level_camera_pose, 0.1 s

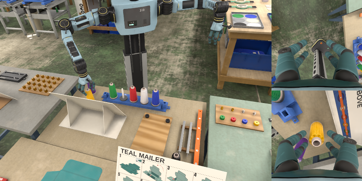R -406 860 1060, 0 100 0, -68 0 -74, 52, tips 19 -34 131, 19 34 131, -19 34 131, -19 -33 130. L 502 615 1232, 0 100 0, -63 0 -78, 48, tips 19 32 131, 19 -32 131, -19 -32 131, -19 32 131. Base. Camera 968, -4 64 77, 100 7 0
R399715515500600500432500426052t500500500i500500500m500500500r500500500 L625654558500600500437500422048t500500500i500500500m500500500r500500500 B500500500

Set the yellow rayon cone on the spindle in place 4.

R399720515500600500432500426050t500502500i500498500m500498500r500502500 Lt500501500i500501500
